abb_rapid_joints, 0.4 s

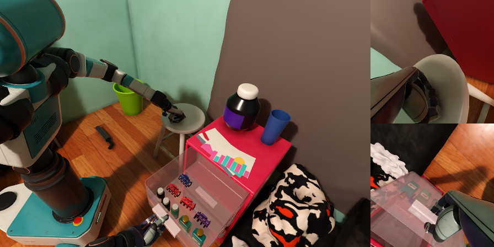R joints 1 26 4 120 59 -58 138, 512 -183 245, 71 71 1, 1 0 -100, 9, tips 15 33 122, 20 59 122, 4 54 123, -13 57 120, -28 61 108. L joints 16 62 -24 101 22 -49 60, 527 434 145, 2 1 -100, -93 -37 -2, 3, tips 18 -31 103, 18 -64 103, 6 -35 84, -8 -30 75, -18 -31 67. Torso joints 124. Camera 548 -412 904, 3 74 -67, 100 1 5
T_ROB_R: MoveAbsJ [0.8,26.2,3.7,119.8,59.4,-57.6,138.0], vmax, fine, tool0;
T_ROB_R: g_MoveTo 8.9;
T_ROB_R: Set_thumb [15.1,32.7,122.0];
T_ROB_R: Set_index [20.5,59.4,122.0];
T_ROB_R: Set_middle [3.9,53.8,123.2];
T_ROB_R: Set_ring [-12.6,57.0,119.7];
T_ROB_R: Set_little [-28.0,61.3,107.8];
T_ROB_L: MoveAbsJ [16.1,62.0,-23.8,100.7,21.9,-48.6,60.5], vmax, fine, tool0;
T_ROB_L: g_MoveTo 3.3;
T_ROB_L: Set_thumb [17.6,-30.9,102.9];
T_ROB_L: Set_index [18.4,-63.6,103.1];
T_ROB_L: Set_middle [6.4,-34.9,83.7];
T_ROB_L: Set_ring [-8.2,-30.2,75.0];
T_ROB_L: Set_little [-17.6,-31.1,67.3];
Set_torso [124.2];

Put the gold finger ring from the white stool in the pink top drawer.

T_ROB_R: MoveAbsJ [1.0,26.3,3.6,120.0,59.2,-58.3,138.7], vmax, fine, tool0;
T_ROB_R: g_MoveTo 0.0;
T_ROB_R: Set_thumb [16.3,53.6,114.0];
T_ROB_R: Set_index [20.8,52.8,120.3];
T_ROB_R: Set_middle [4.7,46.2,119.4];
T_ROB_R: Set_ring [-12.6,55.0,118.7];
T_ROB_R: Set_little [-27.4,57.0,107.0];
T_ROB_L: MoveAbsJ [15.7,63.4,-23.2,102.4,23.2,-49.7,60.7], vmax, fine, tool0;
T_ROB_L: g_MoveTo 0.0;
T_ROB_L: Set_thumb [18.4,-35.7,101.3];
T_ROB_L: Set_index [19.4,-58.4,102.4];
T_ROB_L: Set_middle [6.5,-32.7,77.4];
T_ROB_L: Set_ring [-8.0,-28.7,69.2];
T_ROB_L: Set_little [-16.0,-29.8,62.0];
